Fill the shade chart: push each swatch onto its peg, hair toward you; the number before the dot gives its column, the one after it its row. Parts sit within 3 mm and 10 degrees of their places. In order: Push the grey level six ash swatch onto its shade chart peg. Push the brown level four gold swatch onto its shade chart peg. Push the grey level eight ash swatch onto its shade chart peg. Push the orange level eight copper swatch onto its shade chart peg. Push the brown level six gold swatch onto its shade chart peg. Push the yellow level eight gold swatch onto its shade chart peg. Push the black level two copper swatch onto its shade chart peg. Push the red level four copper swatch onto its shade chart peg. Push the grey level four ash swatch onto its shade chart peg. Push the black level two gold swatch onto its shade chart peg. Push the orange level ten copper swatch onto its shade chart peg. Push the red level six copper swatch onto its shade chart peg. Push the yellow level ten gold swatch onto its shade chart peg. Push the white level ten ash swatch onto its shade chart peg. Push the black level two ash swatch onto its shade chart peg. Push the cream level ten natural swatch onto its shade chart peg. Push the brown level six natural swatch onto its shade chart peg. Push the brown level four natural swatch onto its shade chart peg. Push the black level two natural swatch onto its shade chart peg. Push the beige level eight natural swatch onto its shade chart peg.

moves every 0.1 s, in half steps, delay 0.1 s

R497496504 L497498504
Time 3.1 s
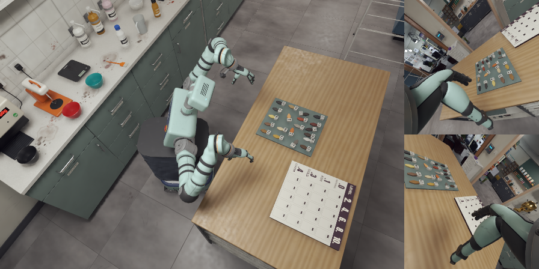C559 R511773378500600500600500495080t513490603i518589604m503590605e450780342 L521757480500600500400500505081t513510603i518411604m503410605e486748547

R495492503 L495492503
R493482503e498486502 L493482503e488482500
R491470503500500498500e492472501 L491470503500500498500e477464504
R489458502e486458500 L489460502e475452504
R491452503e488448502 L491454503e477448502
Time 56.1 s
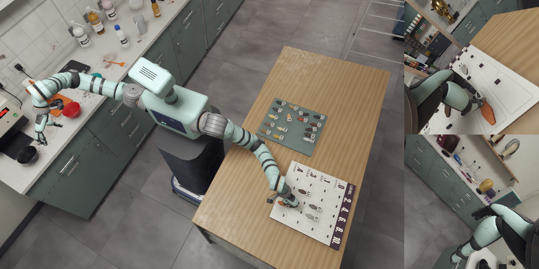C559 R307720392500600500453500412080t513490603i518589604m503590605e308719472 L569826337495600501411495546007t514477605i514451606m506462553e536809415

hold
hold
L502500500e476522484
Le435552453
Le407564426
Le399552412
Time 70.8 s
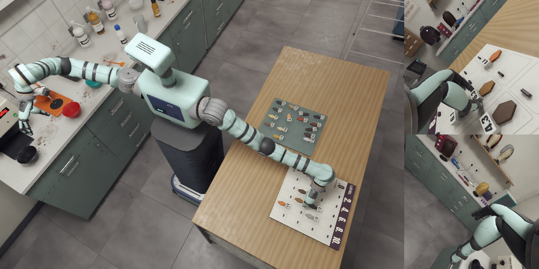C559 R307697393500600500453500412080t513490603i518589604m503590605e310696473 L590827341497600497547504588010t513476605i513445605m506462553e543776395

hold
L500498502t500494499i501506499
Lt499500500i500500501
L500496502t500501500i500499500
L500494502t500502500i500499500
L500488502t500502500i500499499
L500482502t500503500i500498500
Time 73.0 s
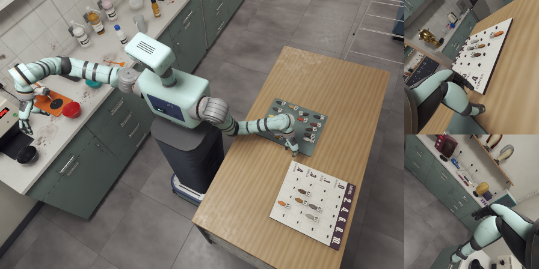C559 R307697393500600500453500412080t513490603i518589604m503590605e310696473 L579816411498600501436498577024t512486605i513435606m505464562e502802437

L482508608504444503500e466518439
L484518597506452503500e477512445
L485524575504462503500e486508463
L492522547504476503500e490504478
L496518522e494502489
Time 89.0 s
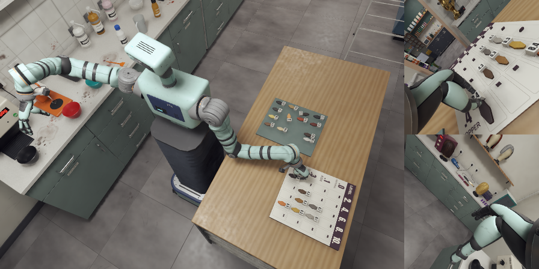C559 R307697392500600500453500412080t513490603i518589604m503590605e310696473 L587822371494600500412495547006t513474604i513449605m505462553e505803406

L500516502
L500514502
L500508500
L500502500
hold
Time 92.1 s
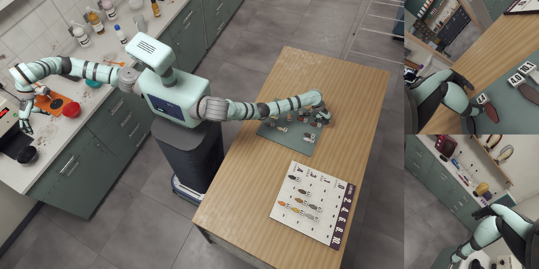C559 R308697393500600500453500412080t513490603i518589604m503590605e310696473 L631821453495600501407495537024t512486604i513435606m505464562e542774446

hold
hold
hold
hold
L500498500
L500504498t501495500i500505500
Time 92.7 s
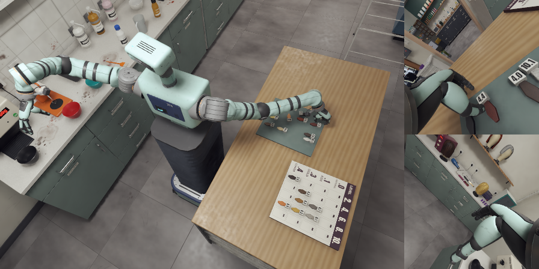C559 R307697393500600500453500412080t513490603i518589604m503590605e310696473 L631822453495600502407495537024t512486604i513435606m505464562e542775446

L498514498
L498520498t500495500i500506500
L498520498t500496500i500506500
L500512498t500496500i500506500
L500506500t500496500i500506500
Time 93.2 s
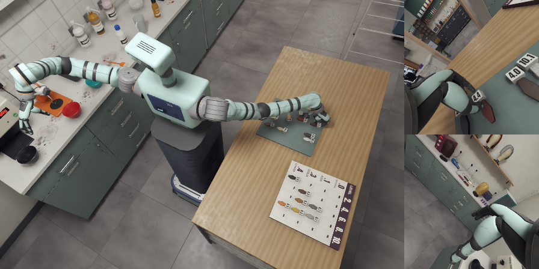C559 R307697393500600500453500412080t513490603i518589604m503590605e310696473 L631827453495600502407495537014t513480604i513444606m505464562e543774445

Lt500496500i500506500
Lt499496500i500506500
Lt500496500i500502500
Lt500495500i500501499
Lt500497499i501507498
Lt501493498i502512497m500500498
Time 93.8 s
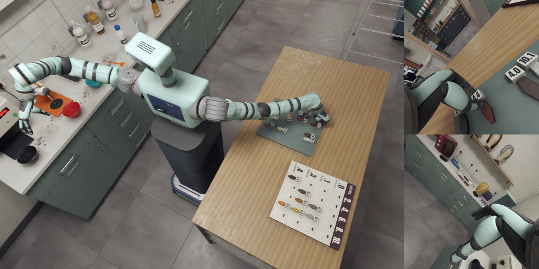C559 R307697393500600500453500412080t513490603i518589604m503590605e310696473 L631827453495600502407495537008t513476605i513448606m505463562e543774445

Lt501488496i503515495m500500497
L498496498
L498490498i502513495m500500497
L498476498
L497462495i501512496m500500497
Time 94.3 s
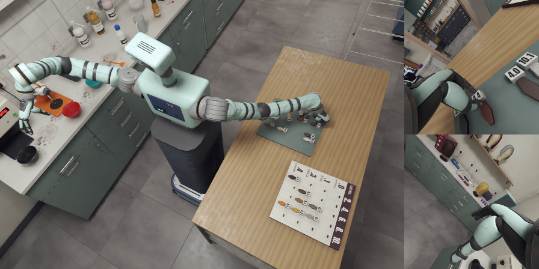C559 R308697393500600500453500412080t513490603i518589604m503590605e310696473 L631826453495600502407495537007t513477604i514451605m505463559e542775445

L488456478
L472456447500502500500e471542477
L457466418500504500500m500500498e462556461
L446480398500504502500e455560452
L442492387498504502500e454556446
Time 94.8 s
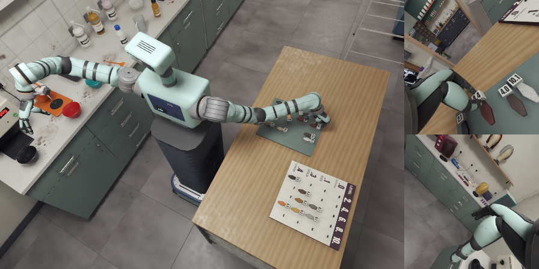C559 R307697393500600500453500412080t513490603i518589604m503590605e310696473 L624816440496600502408495538007t513476604i514451606m505463556e534786438

L440498385498504502500t502488497m500500498e453550441
L440498386498504502500e455542440
L442498387498506502500e458536438
L442498385
L442500387500504502500
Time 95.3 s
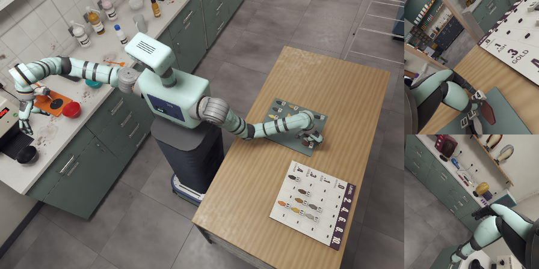C559 R307697393500600500453500412080t513490603i518589604m503590605e310696473 L607816409495600502409495542007t513476604i514451606m505463553e521798422

L442498387498506502500
L442498387498506502500
L442500389e458512434
L442502389498504502500e456508434
L446506398498504502500
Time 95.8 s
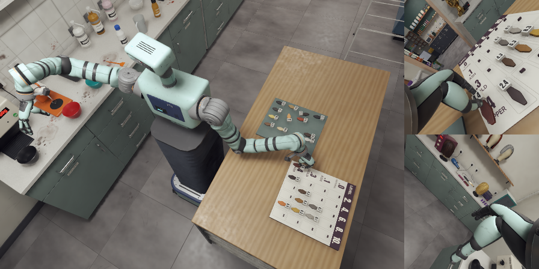C559 R307697393500600500453500412080t513490603i518589604m503590605e310696473 L591817378495600501411495545007t514476604i514451606m505463553e509802406

L454512411500504502500
L467516434
L482518464498502500500
L494514489
hold
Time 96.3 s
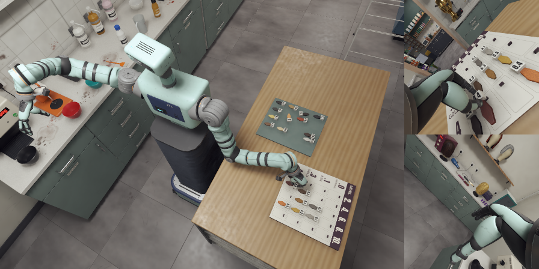C559 R307697392500600500453500412080t513490603i518589604m503590605e310696473 L581821360494600501412495547007t514476604i514451606m505463553e502802400

L500498502
hold
hold
L502504500500498500500
L504510501
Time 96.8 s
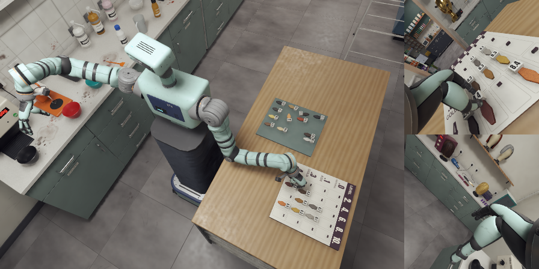C559 R307697392500600500453500412080t513490603i518589604m503590605e310696473 L581822360494600500412495547007t514476604i514451606m505463553e502803400

L504514503500498500500
L501516504
L502514502
L502512502
L500506502
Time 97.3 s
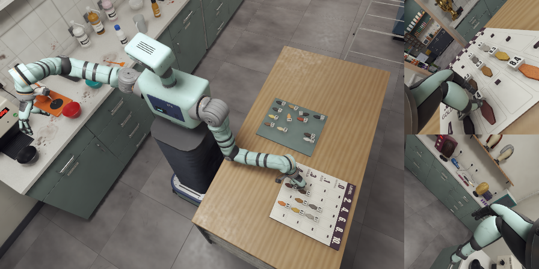C559 R307697392500600500453500412080t513490603i518589604m503590605e310696473 L582826360494600500411495546007t514476604i514451606m505463553e502803402

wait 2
Lt500491498i501509497m500499499
L500498500t500497499i500503499m500499500
L500496500t500501500i500499500m500501500
L502494500t500501500i500499500m500501500
L502488502t500502500i500498500
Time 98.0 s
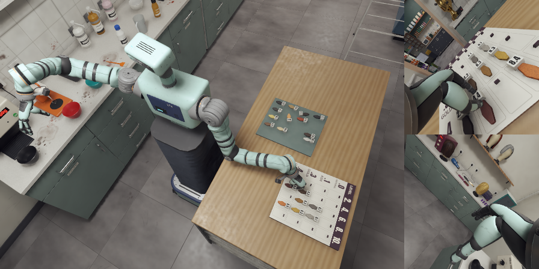C559 R307697392500600500453500412080t513490603i518589604m503590605e310696473 L581826360494600500411495546009t513478605i513449606m506463553e502803402

L499482504t500502500i500498500
L499470506t500506500i500494500m500500502
L501460518t500510500i500488499m500500503
L499462555500502500500t500508500i500489499
L499472593500504500500t500503500m500500505
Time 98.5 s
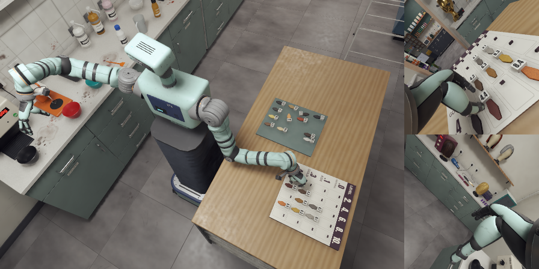C559 R307697392500600500453500412080t513490603i518589604m503590605e310696473 L581818366495600500412495547023t513486605i513438605m506463556e502803402

L497484617502504500500m500500505
L497492627502504500500m500500505
L497496629502504500500m500500503
L497498627502504502500
L497498625500504502500m500500501e496498574
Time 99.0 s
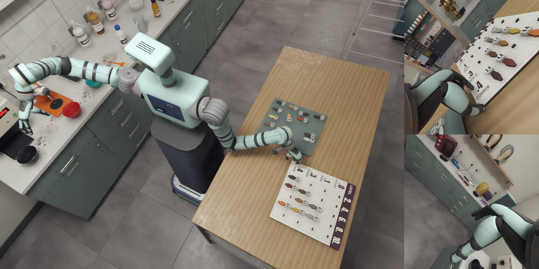C559 R307697393500600500453500412080t513490603i518589604m503590605e310696473 L581816399495600501414495550024t513486605i513435605m506464562e501805421

L497500627500504500500e494494574
L497498627502504500500e496490562
L497498627502504500500e501490545
L497498625502504500500e505488541
L497498625502504500500e511488544
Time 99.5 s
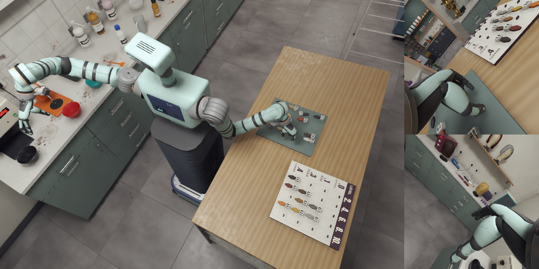C559 R307697393500600500453500412080t513490603i518589604m503590605e310696473 L580816435495600501416495554024t513486605i513435605m506464562e500802437

L497498625502504500500e514484547
L498500623502504500500e513478553
L498502623502504500500e512472559
L496506621502504500500e514470559
L496512609e514474547
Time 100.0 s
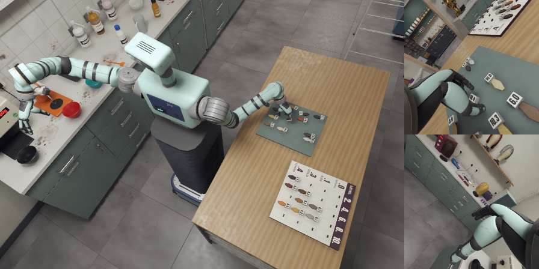C559 R307697393500600500453500412080t513490603i518589604m503590605e310696473 L580817469495600502418495557024t513486605i513435605m506464562e505796452

L498518587502502498500
L500518551
L501516520
L501510504e495498507
L500502498502500500500
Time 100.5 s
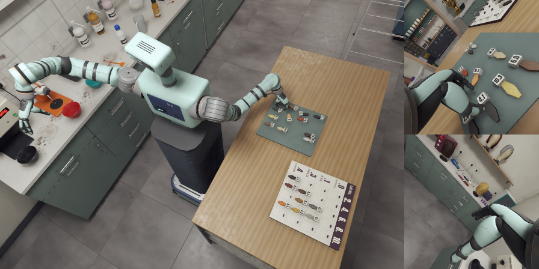C559 R307697393500600500453500412080t513490603i518589604m503590605e310696473 L580822482496600502419495558024t513486605i513435605m506464562e506792457

hold
hold
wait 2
L501498496
hold
hold
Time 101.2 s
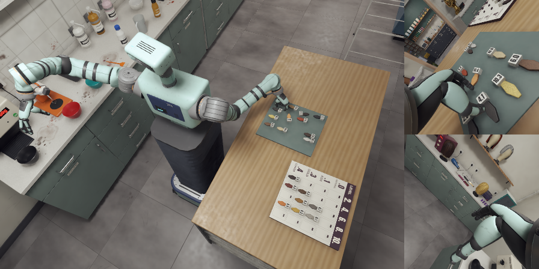C559 R307697393500600500453500412080t513490603i518589604m503590605e310696473 L580822482496600503419495558024t513486605i513435605m506464562e506792458

hold
L501510496t500495500i500504500
L501520496
L500522498t500495500i500504500
L500518498t500495500i500504500
L500510498i499504500
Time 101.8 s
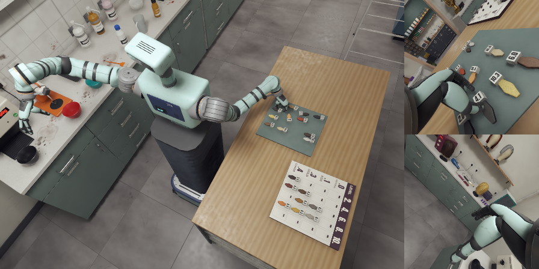C559 R307697393500600500453500412080t513490603i518589604m503590605e310696473 L580826482496600503419495558017t513481605i513440605m506464562e506793456

L500502498t499496500i499504500
L500500498t500495500i500504500
Li500504500
Lt500495499i501504500
Lt499494499i500504500
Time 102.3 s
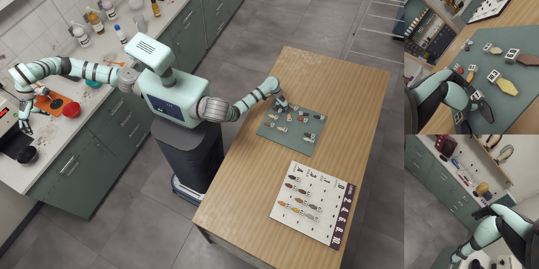C559 R307697393500600500453500412080t513490603i518589604m503590605e310696473 L579827482496600503419495558009t513476605i513445605m506464562e506793456

Li500504500
Lt500498500i500502500
Lt500494498i501506498m500500499
L502494498t501489496i502510496m500500497
L502486498t501488496i502511496
L501472496t501488497m500500497
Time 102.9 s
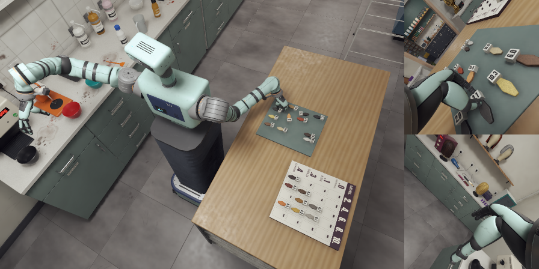C559 R307697393500600500453500412080t513490603i518589604m503590605e310696473 L580826482496600503419495558006t513474604i513448605m506464560e506793457

L502460488t501488497m500500497e504498501
L509456461
L518460430500498500500m500500497
L524474403e506518464
L529488385500498502500e511522449
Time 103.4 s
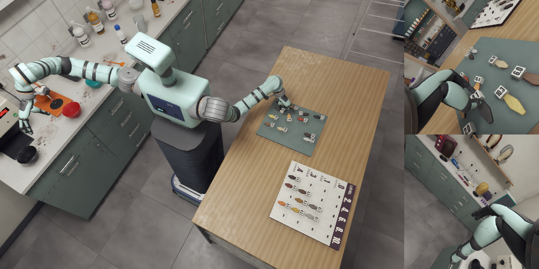C559 R307697393500600500453500412080t513490603i518589604m503590605e310696473 L582817471496600504418495557005t513474604i513448605m506463556e506795452

L530494379498496502500m500500498e512522443
L530498379498496500500e512520439
L530498379498496500500e517518436
L530498381m500499499e519514436
L528498381500498500500e519510434
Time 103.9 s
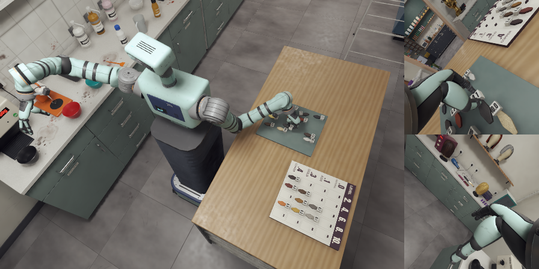C559 R307697393500600500453500412080t513490603i518589604m503590605e310696473 L590816438495600502416494554005t513474604i513448605m506463554e510800436

L528498381500496500500e520506432
L530498379498496500500e521502433
L530498381e521498435
L528498381498498500500e521494435
L528498381498496500500
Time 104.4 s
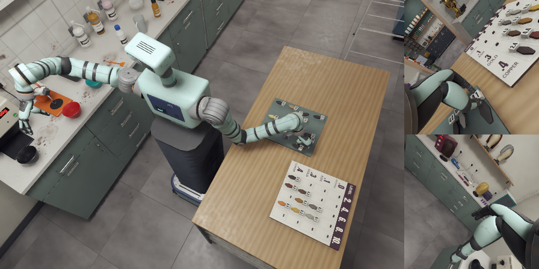C559 R307697393500600500453500412080t513490603i518589604m503590605e310696473 L597816405494600502415494552006t513474604i513448605m506462553e516800417

L530498381
L530496383500496500500
L528496383
L528498381498496498500
L528502381
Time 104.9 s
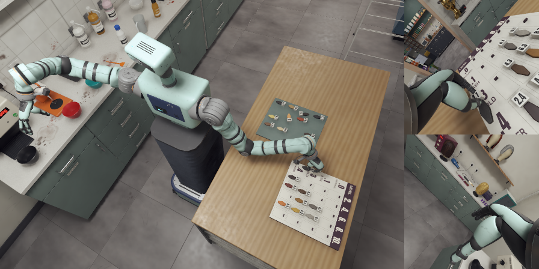C559 R307697392500600500453500412080t513490603i518589604m503590605e310696473 L605816372494600502413494549006t513474604i513448605m506462553e523794401

L527504387498498500500
L525510401498498500500
L520516418498498500500
L513516449498498500500
L506514479
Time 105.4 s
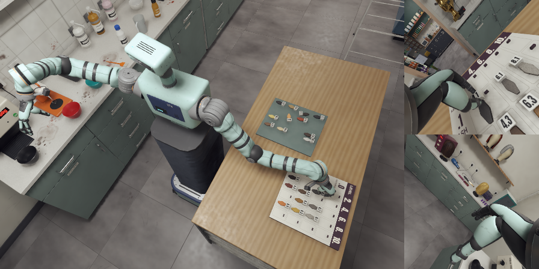C559 R307697392500600500453500412080t513490603i518589604m503590605e310696473 L611819345494600501412494547006t513474604i513448605m506462553e531785390

L501508496
L500502502
hold
hold
hold
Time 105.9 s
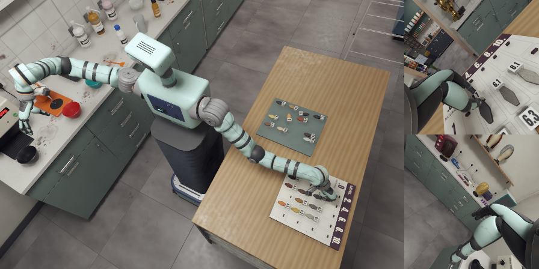C559 R307697392500600500453500412080t513490603i518589604m503590605e310696473 L612821343494600500412494547006t513474604i513448605m506462553e531785390

hold
L497496504
hold
L499496504
hold
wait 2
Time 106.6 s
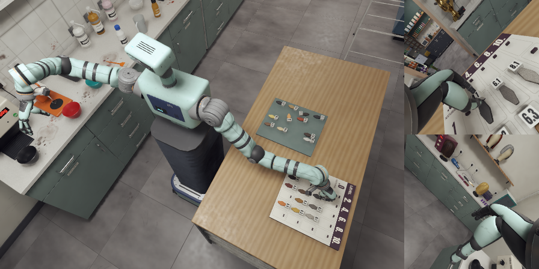C559 R307697392500600500453500412080t513490603i518589604m503590605e310696473 L612821344494600500412494547006t513474604i513448605m506462553e531785390

L500504502500496500500
L500510502500494500500
L498514502
L500514502
L500512502
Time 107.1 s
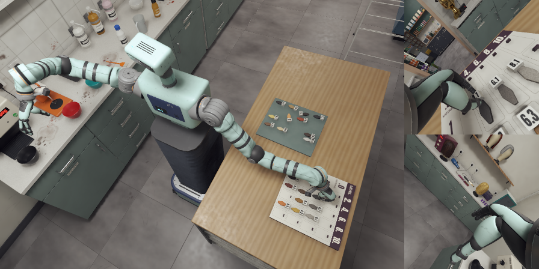C559 R307697392500600500453500412080t513490603i518589604m503590605e310696473 L611825344494600500411494545006t513474604i513448605m506462553e531786390

L500510502t502488497m500500499
hold
hold
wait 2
Lt501494498i501506498
L500500502t500499500i500499500
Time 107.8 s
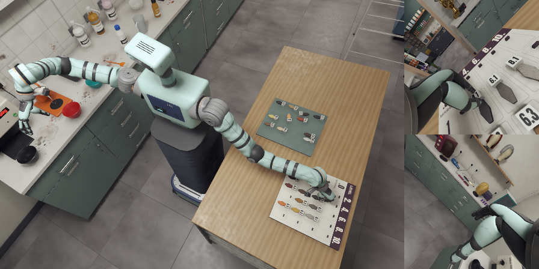C559 R307697392500600500453500412080t513490603i518589604m503590605e310696473 L611826344494600500411494545007t513474604i513446605m506463552e531786391

L500498502t500501500
L500496500t500502500i500499500
L500490500t500502500i500498500
L502482502t500503500i500497500
L501468506498498498500t500509500i500492500m500501504
L499460516500494498500t500513500i500488500m500501505
L496462550500480500500m499500506
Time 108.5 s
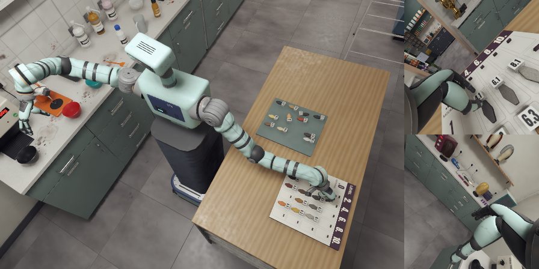C559 R307697392500600500453500412080t513490603i518589604m503590605e310696473 L612822344495600500410495544016t513481605i513440605m506463554e530786390

L495468588498464498500m499500505
L495480613500454498500m500500505
L496490623502450498500
L495496627502448498500m500500502
L495498627502446498500
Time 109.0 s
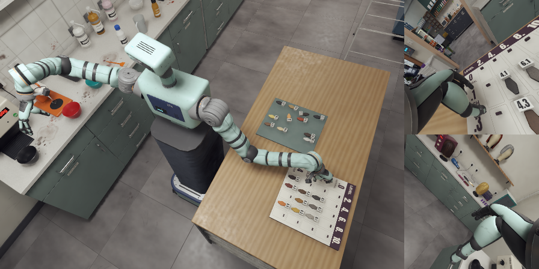C559 R307697392500600500453500412080t513490603i518589604m503590605e310696473 L611816370497600498400497508028t513489605i513432605m505464562e522794395

L497500627503446496500
L495500627503446496500
L495498627504446499500
L495498627504448499500
L497498625504448499500
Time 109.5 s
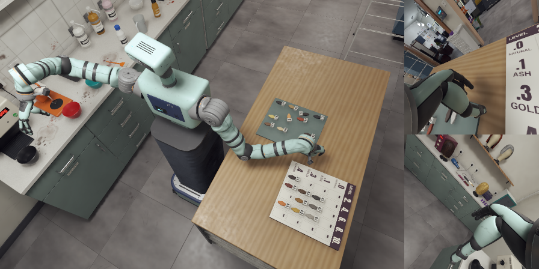C559 R307697392500600500453500412080t513490603i518589604m503590605e310696473 L610816405500600498409499459029t513489605i513432605m505464562e519796400

L497498625504446499500
L495498627504446499500
L495498627504448499500
L497498625504448499500
L497498625504448499500e535484544
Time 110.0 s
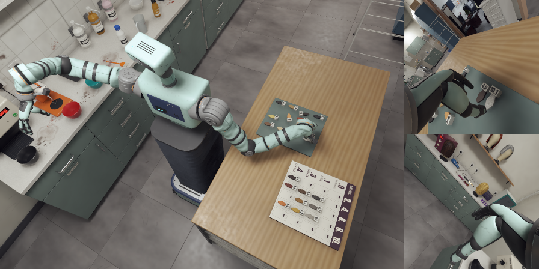C559 R307697393500600500453500412080t513490603i518589604m503590605e310696473 L610816439502600501439502421029t513489605i513432605m505464562e526794407

L495502625504448499500e533484566
L496504621504448499500e530484588
L496510607504454501500e523482593
L498518587504464501500e517480582
L497518554502478498500e507484554
